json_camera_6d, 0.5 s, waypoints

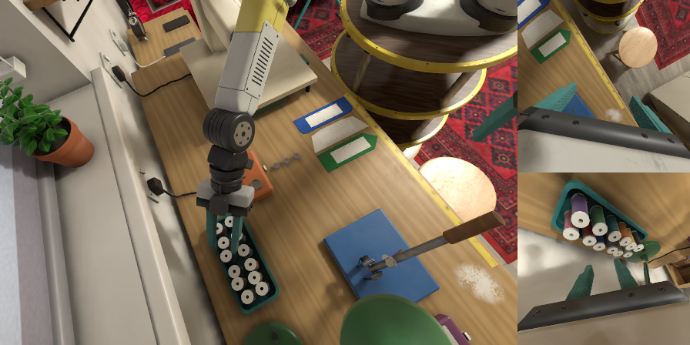R -80 160 551, -10 92 38, 96 18 -19, 43. L 458 -56 424, 11 40 91, 94 25 -23, 110. Camera 686, -11 -40 -91
{"right": {"position": [-0.080, 0.160, 0.551], "rotation": [0.246, -0.352, 0.903, 0.965, 0.180, -0.192], "gripper": 0.043}, "left": {"position": [0.458, -0.056, 0.424], "rotation": [0.319, -0.883, 0.344, 0.941, 0.252, -0.225], "gripper": 0.110}}

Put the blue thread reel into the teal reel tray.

{"right": {"position": [-0.040, 0.075, 0.517], "rotation": [0.245, -0.358, 0.901, 0.965, 0.177, -0.193], "gripper": 0.110}, "left": {"position": [0.458, -0.056, 0.424], "rotation": [0.319, -0.882, 0.346, 0.941, 0.252, -0.224], "gripper": 0.110}}
